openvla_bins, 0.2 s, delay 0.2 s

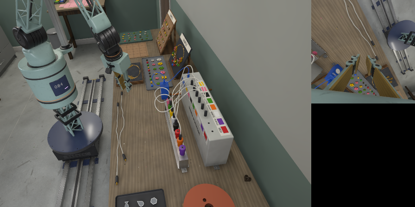R -172 -97 1187, 12 57 81, -84 -38 39, 26. Camera 844, -7 -75 -66

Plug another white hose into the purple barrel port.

114 126 159 119 100 98 38
